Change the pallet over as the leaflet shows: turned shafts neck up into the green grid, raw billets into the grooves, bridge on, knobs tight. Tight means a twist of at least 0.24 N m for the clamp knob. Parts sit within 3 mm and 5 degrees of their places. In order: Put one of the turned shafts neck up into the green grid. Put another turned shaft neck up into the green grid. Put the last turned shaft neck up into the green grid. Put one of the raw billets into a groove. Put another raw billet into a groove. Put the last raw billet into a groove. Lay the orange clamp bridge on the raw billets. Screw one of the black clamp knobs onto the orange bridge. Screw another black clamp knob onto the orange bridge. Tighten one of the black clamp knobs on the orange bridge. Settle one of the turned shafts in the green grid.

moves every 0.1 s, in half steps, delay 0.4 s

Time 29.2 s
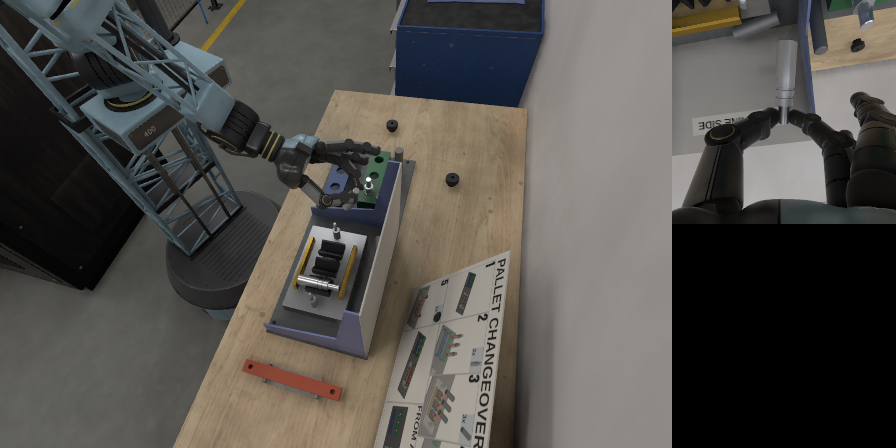C556 R492658380582552475538484591008t500483675i530595676m500514677r470595676e379522391

R534528585488500495500e602548515
R528538572492500497500e595558512
R520548550496500496500e580562501
R513550531498500498500e562562493
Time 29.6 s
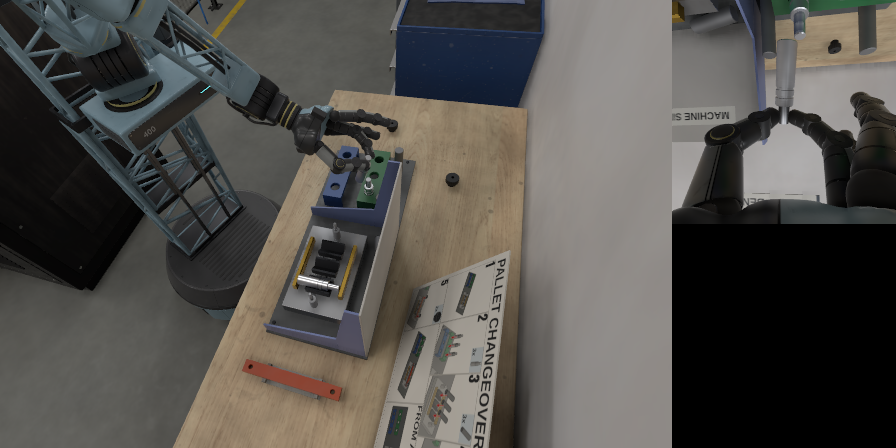C556 R500659403583545468539493592008t500483675i530595676m500514677r470595676e395529389

R505542514
R500528504
R498514500
hold
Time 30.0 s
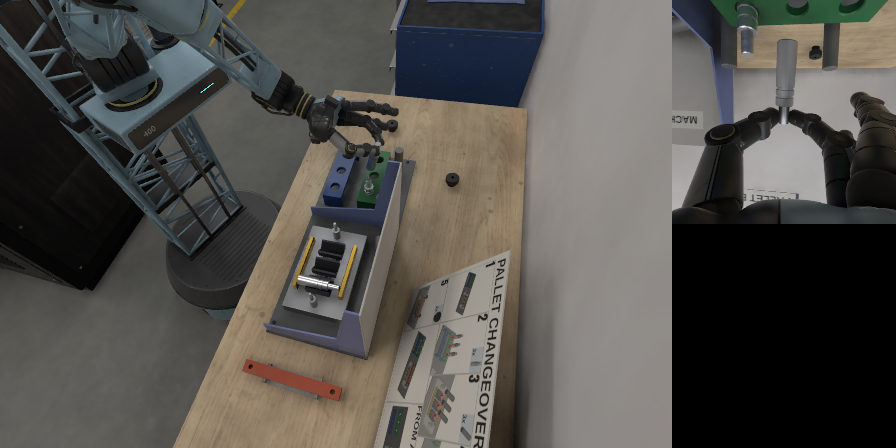C556 R506667418584541465539498592008t500483675i530595676m500514677r470595676e414541391

hold
hold
hold
hold
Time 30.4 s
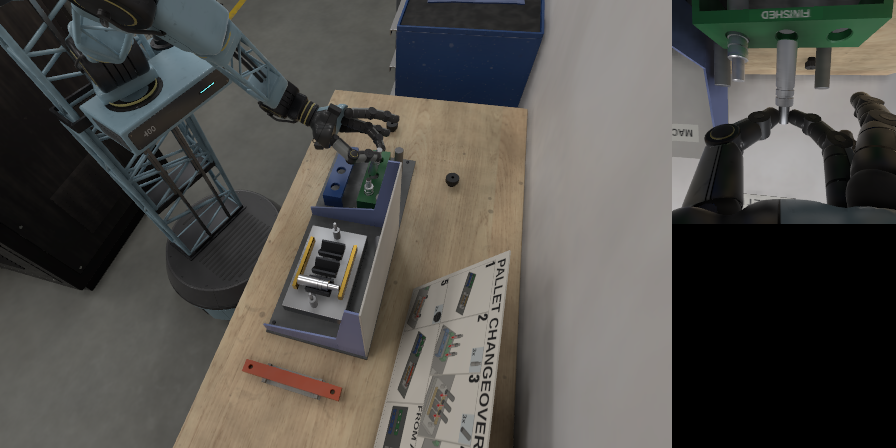C556 R507674420584540465539498592008t500483675i530595676m500514677r470595676e420548389

hold
R500498500
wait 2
R502502498496500500500
R504506496
R504508498
R504506498
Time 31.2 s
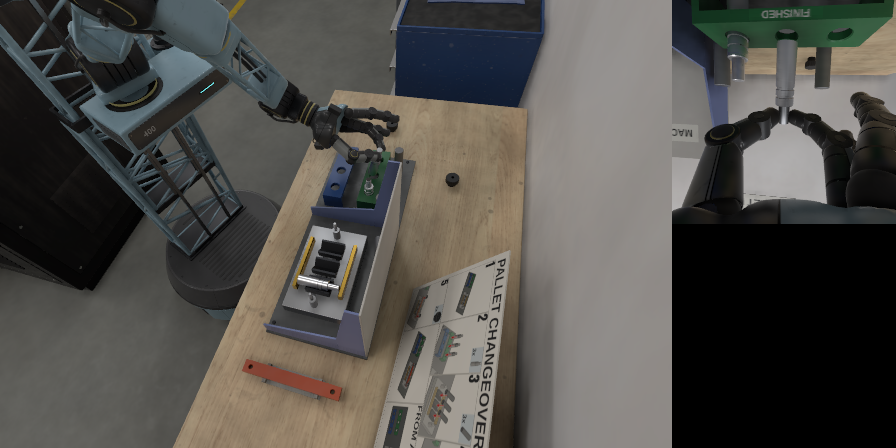C556 R507673420584540465539498592008t500483675i530595676m500514677r470595676e420548389

R504504498
R506504497
R506504497498500498500
R502504500497500494500
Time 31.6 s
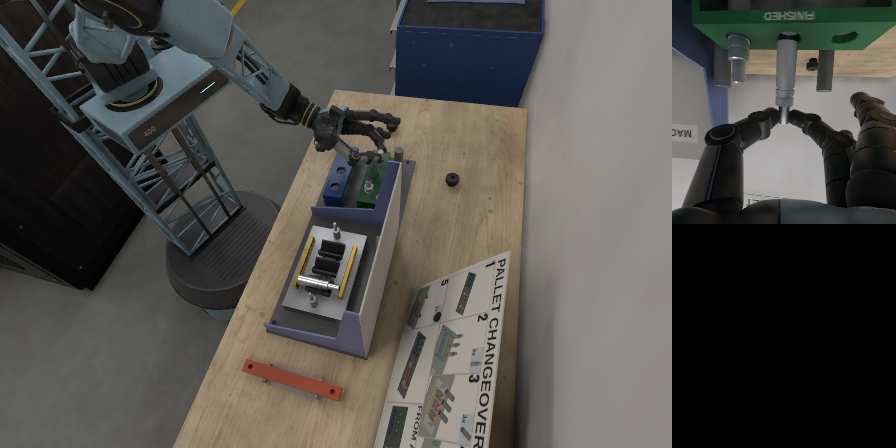C556 R508675419584540464539500592008t500483675i530595676m500514677r470595676e421549390

R494506503495500490500
R486508503493500485500e525548486
R482510506490500481500e533564483
R481512508490500479500
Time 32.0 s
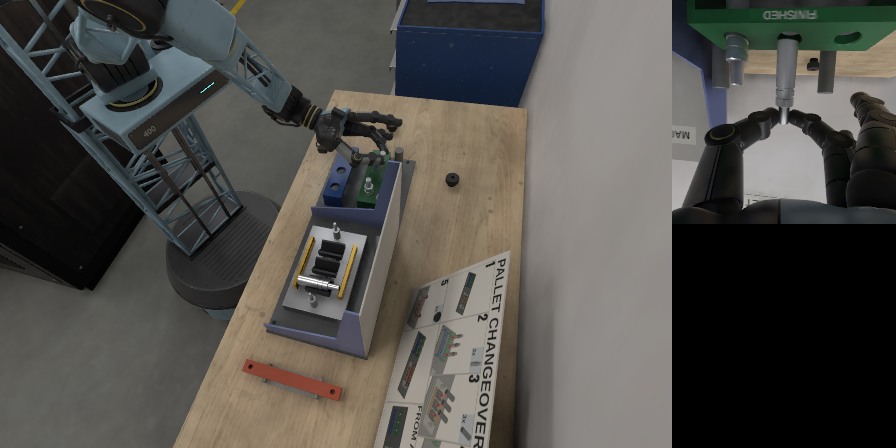C556 R509676419585539464539500592008t500483675i530595676m500514677r470595676e422550389

R483512508490500479500
R485512507492500481500
R490508503
hold
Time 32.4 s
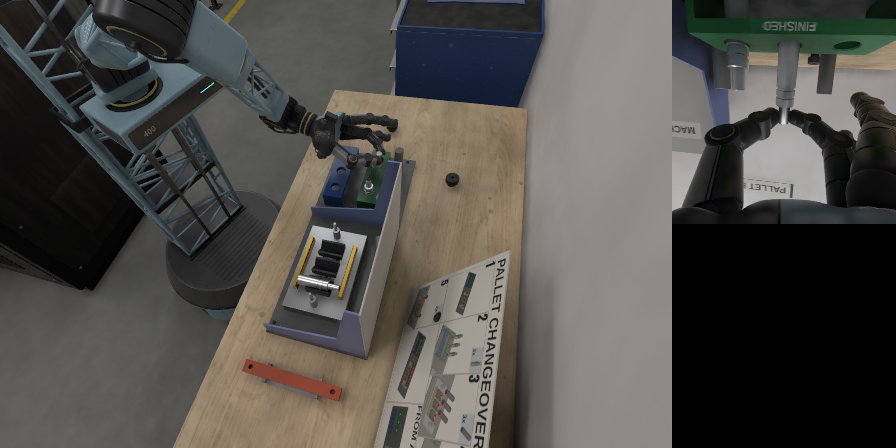C556 R506677420588527462539500592008t500483675i530595676m500514677r470595676e427559387

R500498500498502498500
hold
hold
R500510500
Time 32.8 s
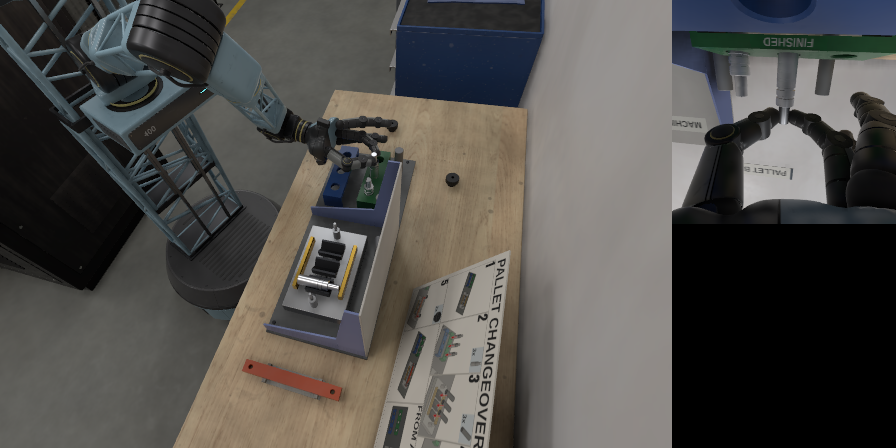C556 R504679421591517462539500592008t500483675i530595676m500514677r470595676e433569386

R500520500
R500528500
R500528498
R500526498e507528493
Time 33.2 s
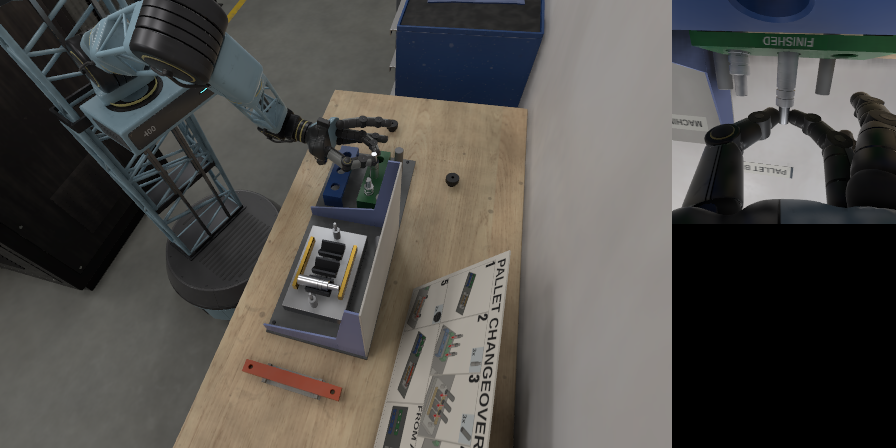C556 R504679421591516461540500592008t500483675i530595676m500514677r470595676e434570386

R500522498
R500514498
R500508500
hold
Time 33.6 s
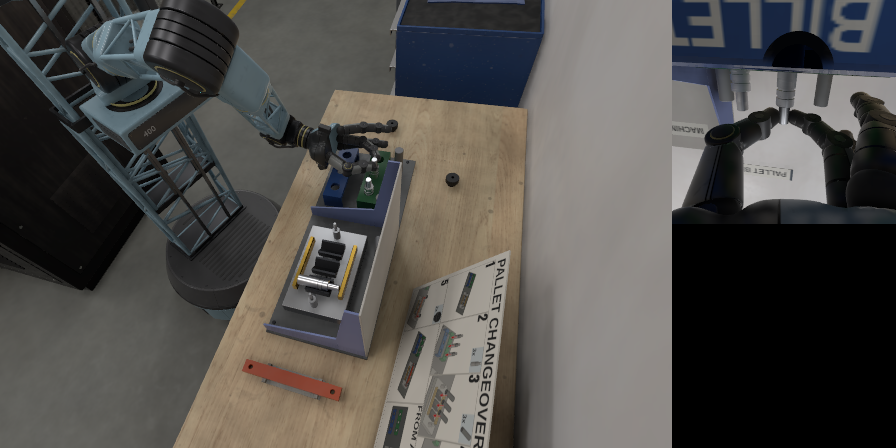C556 R504684421591516461540500592008t500483675i530595676m500514677r470595676e436575386

hold
hold
Rt500511495m500483493
R500502498t500501500m500499500
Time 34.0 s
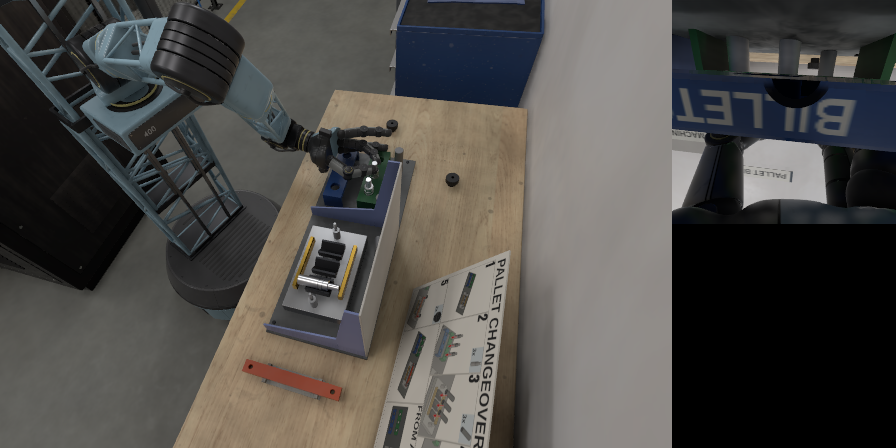C556 R504687421591516461540500592008t500483675i530595676m500514677r470595676e437579386

Rt500499500m500501500
hold
Rt500499500
R500498500t500499500m500499500
R494484501500498500500t500495500i500502499m500504500r500502499
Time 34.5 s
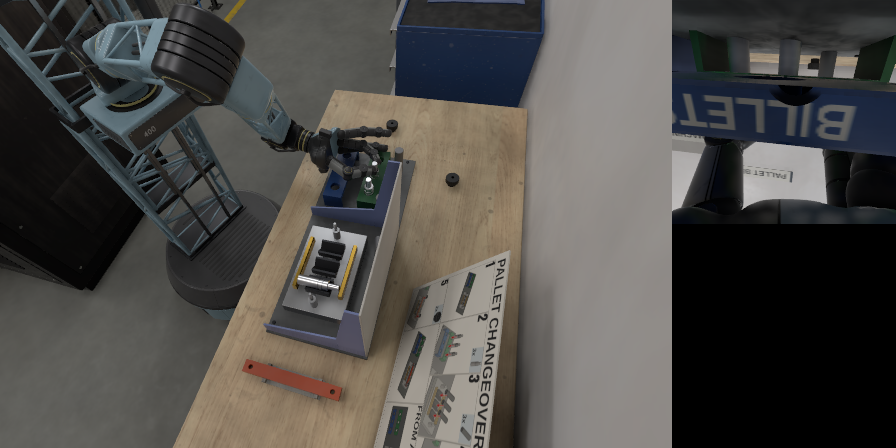C556 R504688421591516461540500592011t500482675i530595676m500516678r470595676e438579386

R488466499502498502500t500492500i500515492m500506500r500515491
R481452488507496507500t500494500i500517491m500506500r500519489e451426486
R478450474513494513500i500516490m500503500r500519488e422400479
R478460454518490521500i500515489r500515489e394384477
R479474442522488524500i500512490r500511492
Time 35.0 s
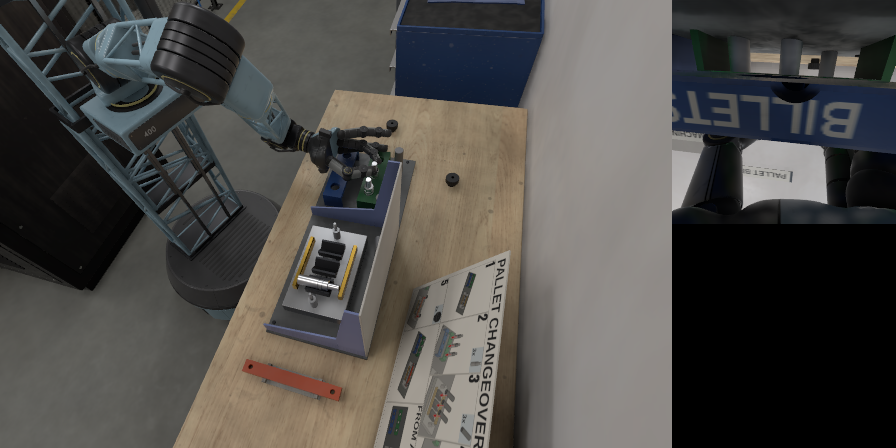C556 R503687421591516461539500592015t500480675i530595676m500518678r470595676e437578386

R480484435524488526500i500509493
R482490433525488528500r500503497
R482492433525488528500r500501499e395406515
R482492431523488530500e403420516
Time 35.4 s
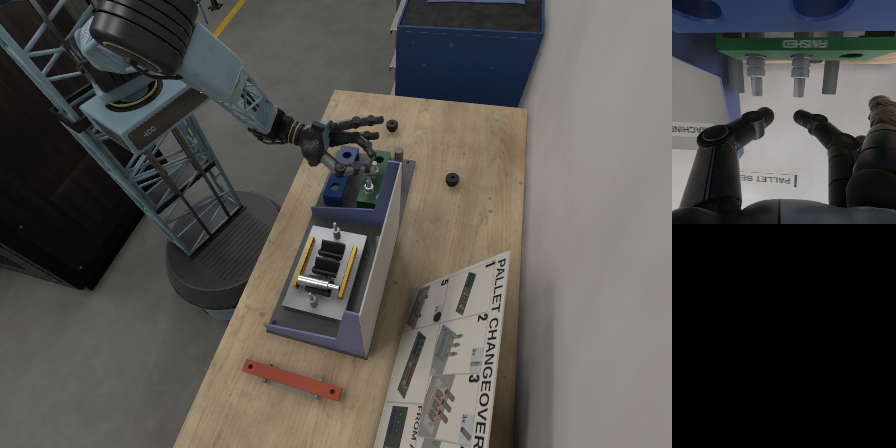C556 R499678416590527467536496593026t500474675i530615664m500523678r470617663e423559382

R482492429521488530500e409440510
R484494427519490532500e416456503
R484496427519490534500
R484496427517492535500
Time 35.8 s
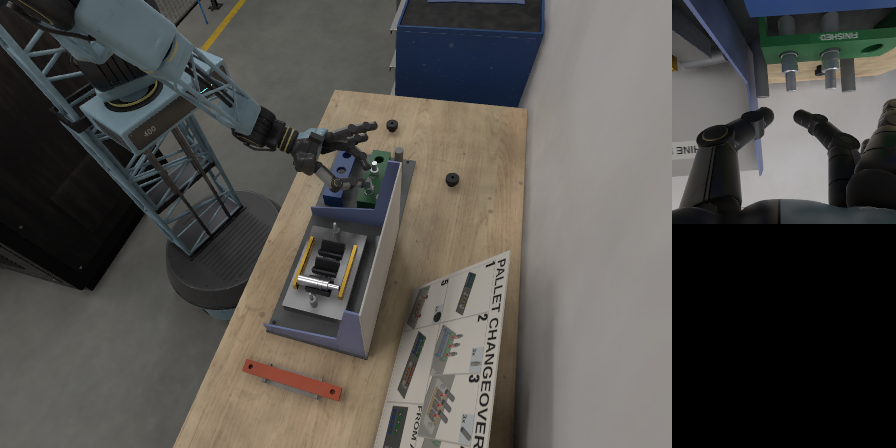C556 R496676403586548480529486595026t500474675i530625657m500523678r470624658e400539382

R481496423515492537500
R483496425515492537500
R483496423513492539500
R483498419512494541500
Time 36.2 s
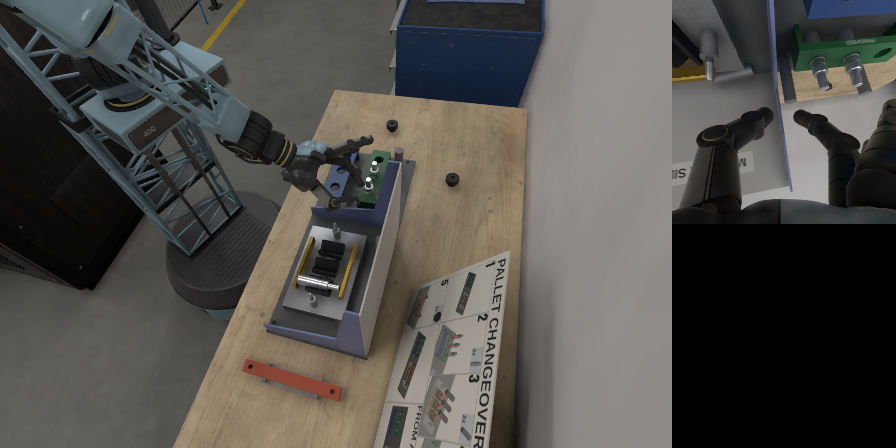C556 R492675389574567494526480594026t500474675i530624657m500523678r470624657e383529382

R485498417510494543500e538510503
R485500415508494547500e567512512
R484500411504494552500
R484504409501494554500
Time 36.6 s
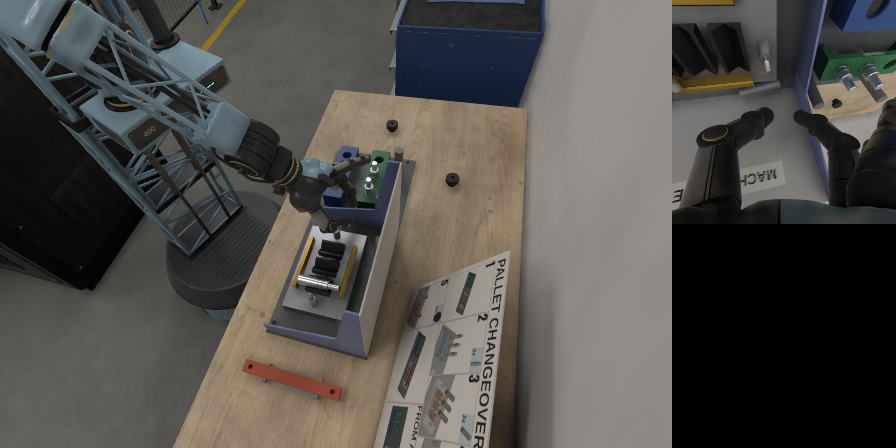C556 R487675373554584505527478594026t500474675i530624657m500523678r470624657e374530379

R484510411497496554500
R488524427496496547500
R493538446495496537500
R495542466496498522500
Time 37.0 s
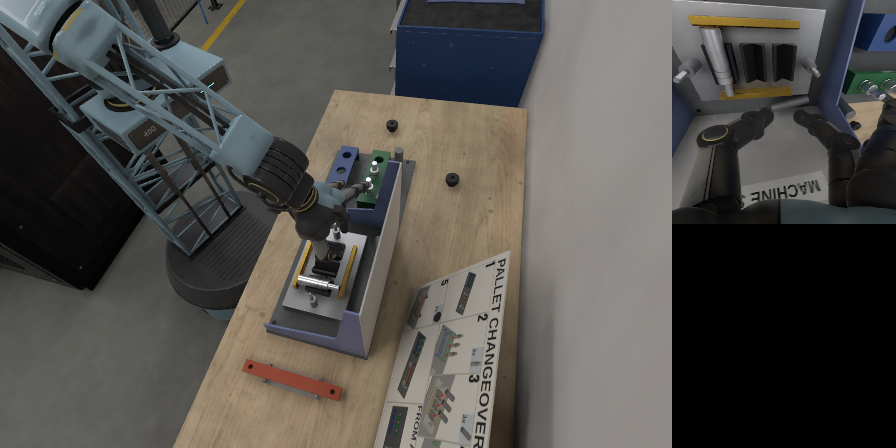C556 R482675355523597512529482594026t500474675i530624657m500523678r470624657e384533379

R499538484497500512500
R500524496496500504500
hold
hold
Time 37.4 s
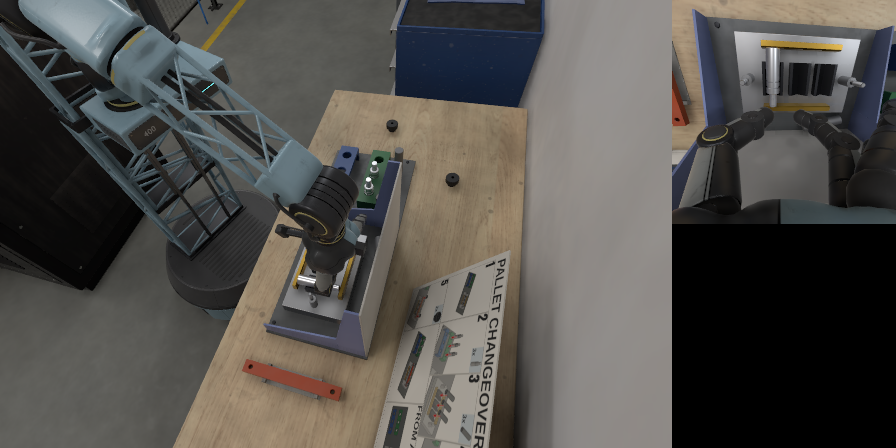C556 R479679339491599511530492595026t500474675i530624657m500523678r470624657e401545377

R500500498
hold
hold
hold
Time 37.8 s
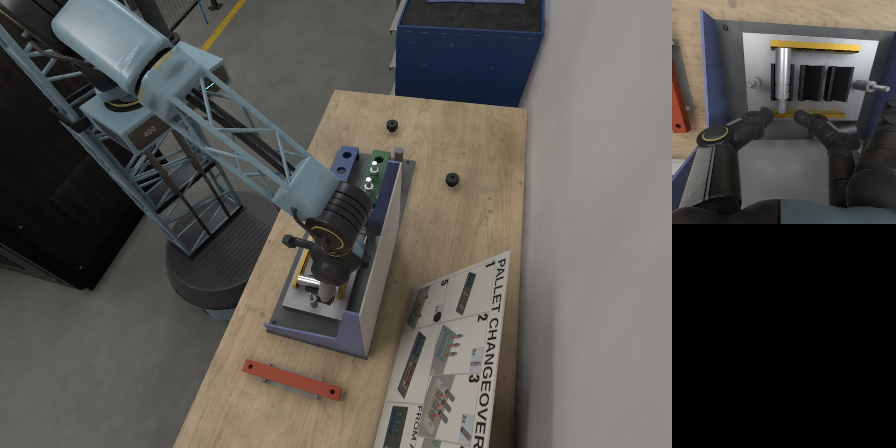C556 R478685337486598510531495595026t500474675i530624657m500523678r470624657e405549376

R500516500t500501500m500499500
R500532498t500499500
R500540498t500505499i500497502m500491498r500497502
R500538500500498500500t500500501i500500499m500500501r500501500
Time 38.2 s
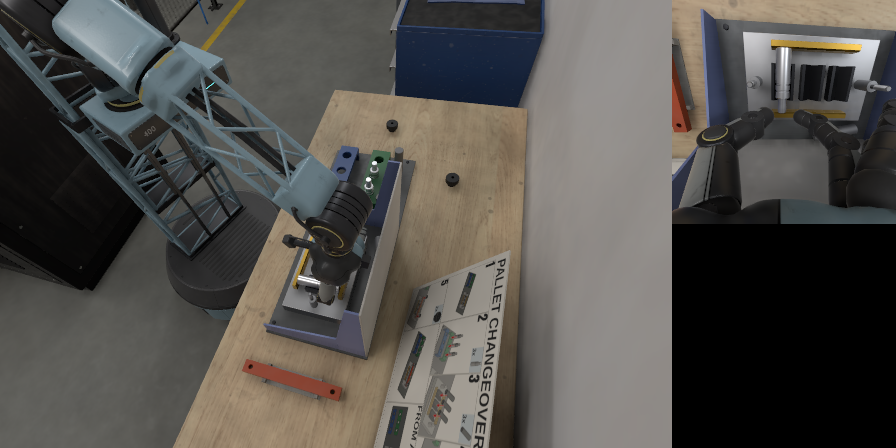C556 R478685337486599509530495595026t500474675i530624657m500523678r470624657e405549376

R500530500i500501499m500501500
R502522500t500508498i500499502m500489496r500498502
R500512500t500501500i500501499m500500501r500501500
Rt500503499i500500501m500497500r500500501
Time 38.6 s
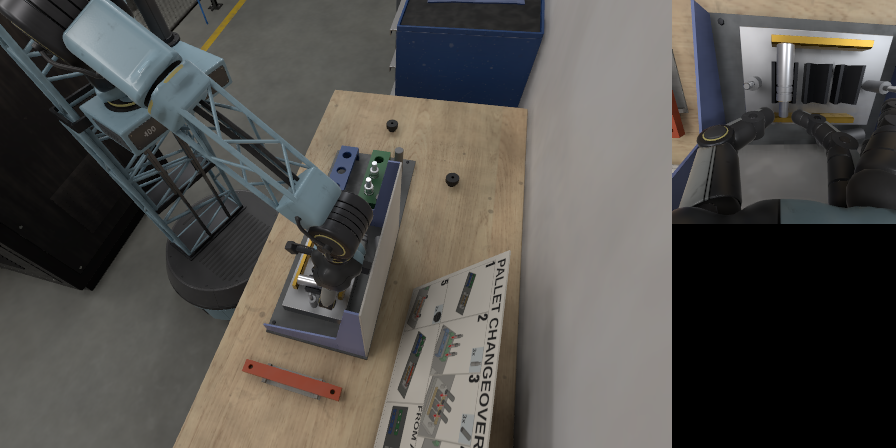C556 R478691337486598510530495595020t500476675i530622659m500519677r470623658e407552375

R500502502t500505498i500493506m500494498r500493506
Rt500504499m500495498r500493506
Ri500492506m500497499r500491507
Rt500502500i500492506m500499500
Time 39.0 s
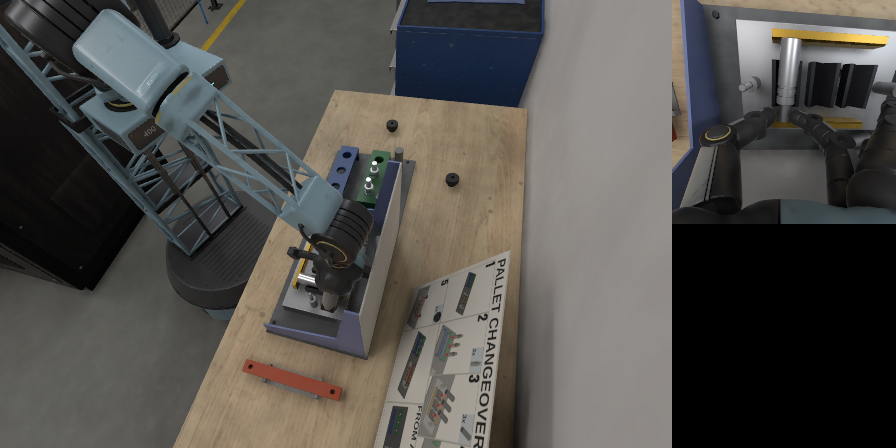C556 R478695336486599509530495595016t500477675i530623658m500517677r470624658e408555374

Rt500503499m500497499r500501499
Rt500510497i500495503m500487495
R500504500t500518493i500496502m500475488r500504497
Rt500521491i500495503m500472485r500501499
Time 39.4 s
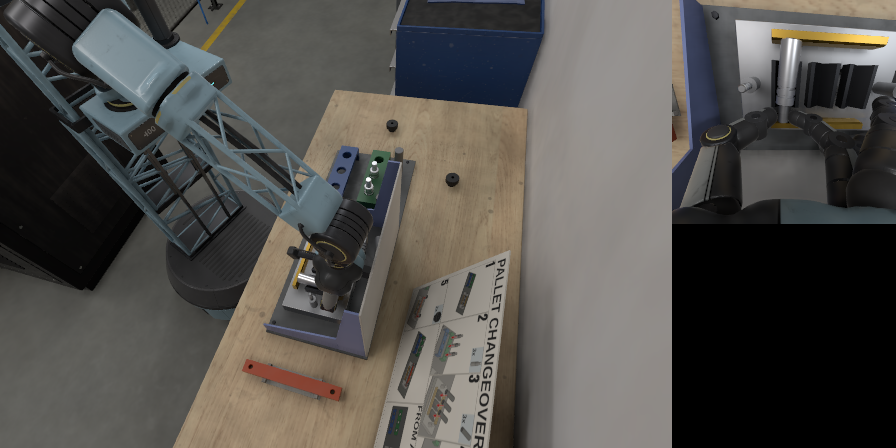C556 R478695337486599509530495595013t500479675i530615665m500515676r470612667e408555374

Rt500521491i500492505m500471485r500499500
Ri500492505
Ri500493504r500501499
hold
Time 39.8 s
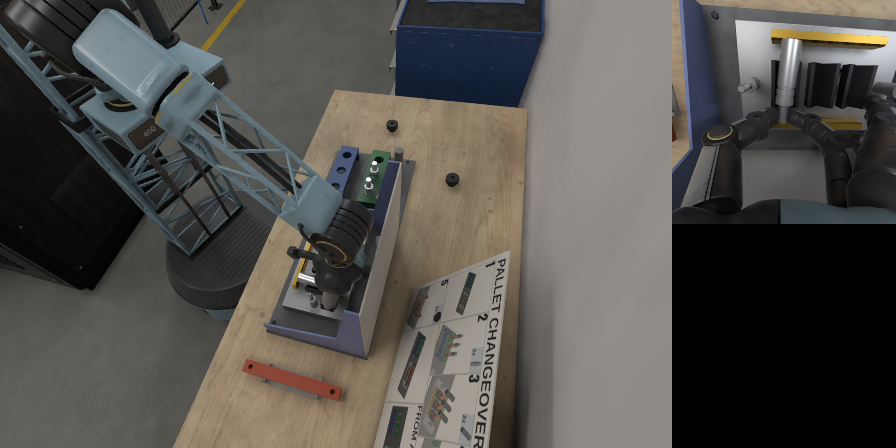C556 R478695337486599509530496595008t500481674i530608669m500513675r470610669e408555374

R502502502
R500498502497500492500i500498501
R498490502494500482500
R496480500491498469500
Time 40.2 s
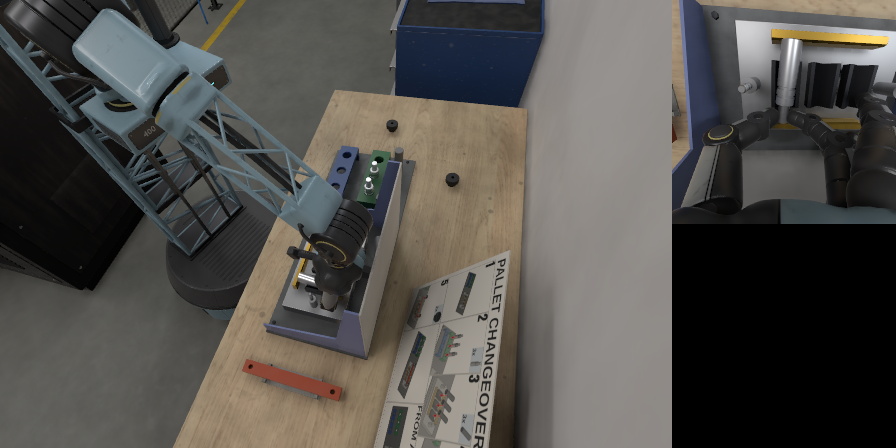C556 R478695337486599509530496595008t500482674i530600674m500513675r470603673e408555374

R494470501488498457500
R488464501486500449500
R486458503483500445500
R488460503486500449500
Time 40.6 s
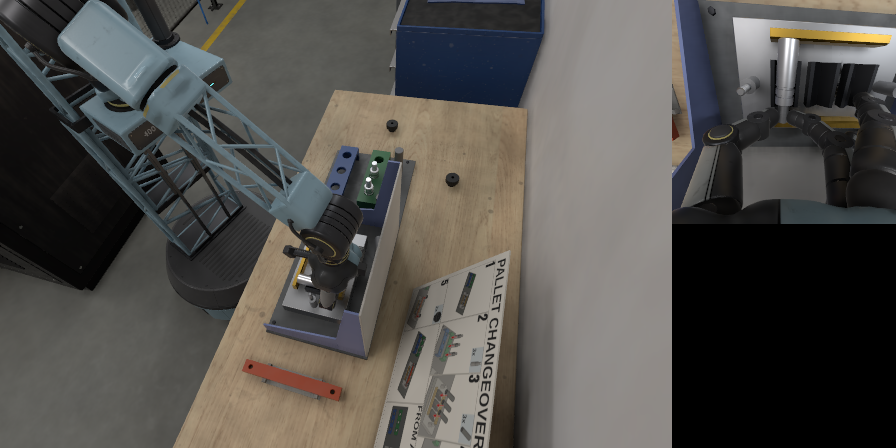C556 R478694337494600506530496595007t500482674i530598675m500513675r470603673e405552374

R490464503488500455500
R494470501491500461500
R494474501491498467500
R494466505489500465500
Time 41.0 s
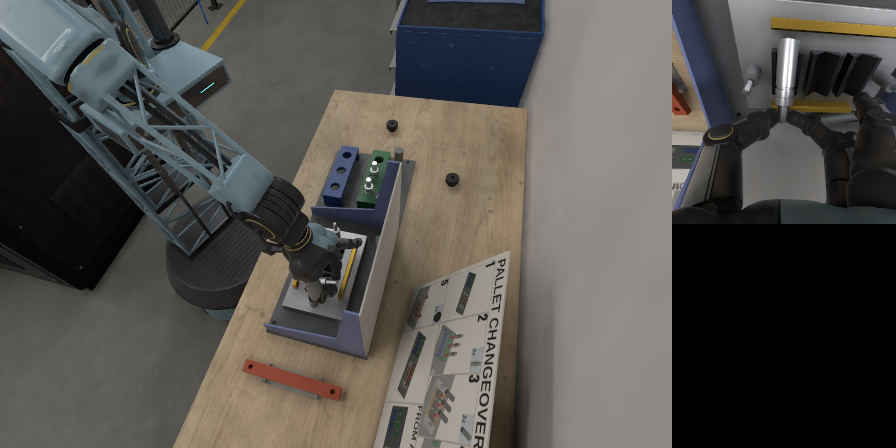C556 R477687337529596495527496596007t500482674i530598675m500513675r470603673e387539375

R497454512488500459500
R502442526486500455500
R509440539486502455500
R526446566489504463500
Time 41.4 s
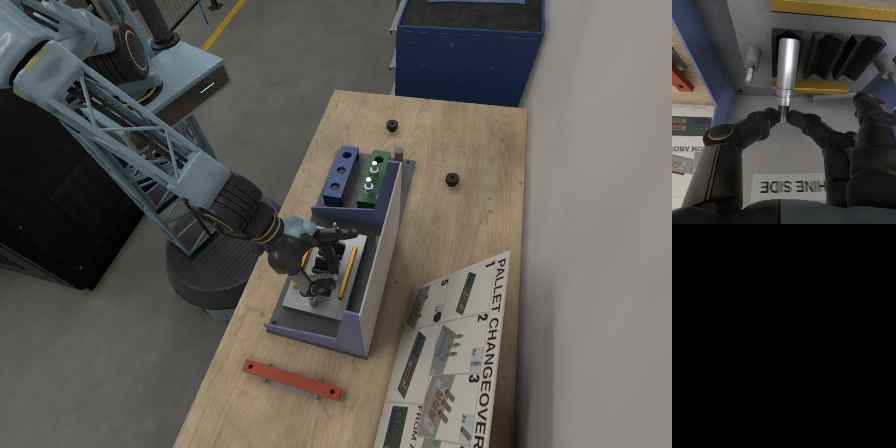C556 R477680338553584489526497597007t500482674i530598675m500513675r470603673e370535373

R538456589492506475500e541468535
R545466604493508485500e575460552
R548474612493510489500e581468551
R546480614495510490500e583474551
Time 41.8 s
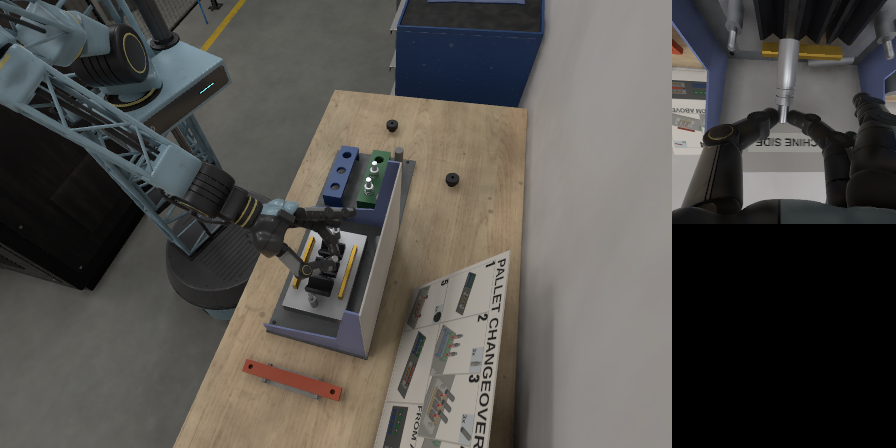C556 R479668344575563480527498596007t500482674i530598675m500513676r470603673e356534371

R544484615497510492500e587478553
R542488617495508494500e589484553
R542492617495508494500e589492553
R540496615497510494500e591502550
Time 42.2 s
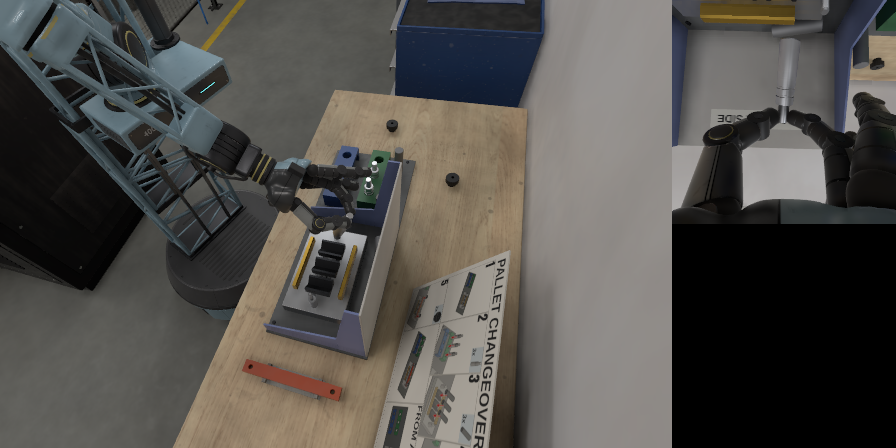C556 R488660366581552473533499595007t500482674i530598675m500513676r470603673e369527380

R540500615497510494500e592510546
R538504617495508494500e594518544
R538510617495508494500e598528544
R538514615497508494500e602538541
